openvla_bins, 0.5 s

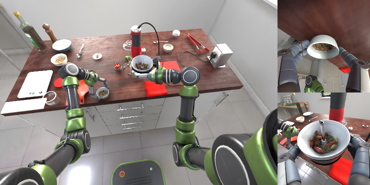R 21 -128 645, -57 -42 71, 80 -50 33, 99, tips 0 -58 145, 12 58 146, -12 58 147. L -232 -1 811, 36 68 63, 51 -71 48, 70, tips 0 43 145, 12 -43 146, -12 -45 147. Base. Head -9 56. Camera 696, 0 -56 -83

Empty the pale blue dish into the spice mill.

128 128 128 128 128 128 170 128 128 128 128 128 128 128 128 128 128 128 128 128 128 128 103 128 107 122 128 144 126 128 143 126 128 128 128 128 128
